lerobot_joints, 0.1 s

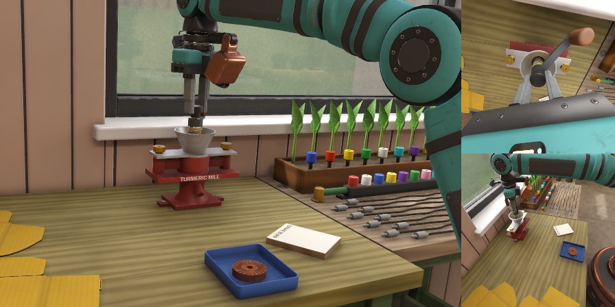R joints -17 24 63 0 93 168, 853 248 215, 0 0 -100, 49 -87 0, 28. Camera -184 552 372, 91 -34 -23, -34 -94 7
{"j1.pos": -17.4, "j2.pos": 23.9, "j3.pos": 62.7, "j4.pos": 0.0, "j5.pos": 93.3, "j6.pos": 167.8, "grip.pos": 26}

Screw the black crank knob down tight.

{"j1.pos": -17.4, "j2.pos": 23.8, "j3.pos": 62.8, "j4.pos": -0.1, "j5.pos": 93.3, "j6.pos": 168.1, "grip.pos": 0}
